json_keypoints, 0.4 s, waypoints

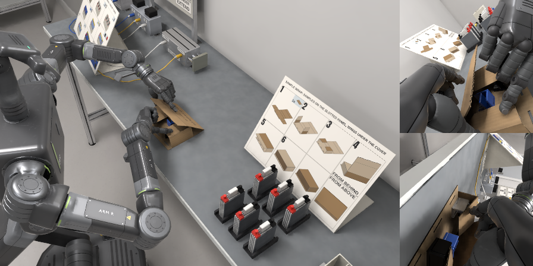R 409 168 47, 76 36 -54, -43 90 0, 69, tips 11 -9 122, 15 107 123, 6 44 74, -10 40 66, -22 39 59. L 441 230 62, 25 -36 -90, -51 74 -44, 71, tips 14 13 122, 15 -102 125, 6 -43 74, -10 -40 66, -21 -40 59. Base. Camera 324 -851 1055, 15 67 -72, 97 -23 0
{"right": {"points": [318.1, 125.0, 112.1, 428.1, 127.7, 46.8, 390.0, 208.1, 46.6], "thumb": [10.8, -8.8, 122.4], "index": [15.0, 106.7, 123.2], "middle": [6.4, 43.6, 74.0], "ring": [-9.9, 40.2, 65.9], "little": [-21.6, 38.9, 59.5]}, "left": {"points": [410.9, 273.0, 169.6, 418.3, 263.9, 41.9, 464.6, 196.9, 81.5], "thumb": [14.1, 13.0, 122.0], "index": [15.3, -101.7, 125.0], "middle": [6.4, -43.4, 74.3], "ring": [-9.7, -40.4, 66.1], "little": [-20.9, -39.6, 59.1]}, "base": [0.0, 0.0, 0.000]}

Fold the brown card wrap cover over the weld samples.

{"right": {"points": [319.2, 124.4, 107.3, 428.6, 126.7, 40.4, 389.8, 208.4, 40.8], "thumb": [20.7, -7.8, 123.4], "index": [18.2, 114.8, 119.6], "middle": [6.4, 43.7, 74.1], "ring": [-9.9, 40.2, 66.1], "little": [-21.4, 39.0, 59.2]}, "left": {"points": [412.2, 270.5, 169.3, 423.4, 255.4, 45.0, 461.8, 200.1, 77.8], "thumb": [17.1, 4.1, 125.9], "index": [15.3, -105.0, 123.3], "middle": [6.4, -43.4, 73.9], "ring": [-9.7, -40.4, 65.9], "little": [-20.7, -39.6, 59.1]}, "base": [0.0, -0.1, 0.000]}
